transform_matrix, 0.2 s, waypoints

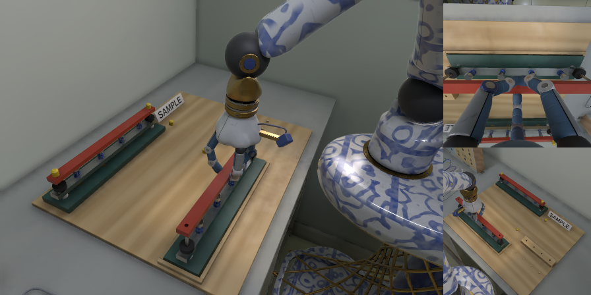R 383 279 121, 0 2 -100, 49 87 2, 12, tips 0 -4 145, 5 4 146, -28 16 146. Base. Camera 217 749 564, 31 -73 -61, -90 -43 6
matrix: -0.871 0.490 -0.001 0.383 0.490 0.871 0.021 0.279 0.011 0.018 -1.000 0.121; gripper: 0.012; thumb: 0.000 -0.004 0.145; index: 0.005 0.004 0.146; middle: -0.028 0.016 0.146
base: 0.000 0.000 0.000

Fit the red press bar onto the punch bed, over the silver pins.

matrix: -0.872 0.490 0.000 0.382 0.490 0.871 0.021 0.279 0.010 0.019 -1.000 0.118; gripper: 0.029; thumb: 0.000 0.025 0.123; index: -0.028 -0.016 0.111; middle: 0.010 -0.005 0.122
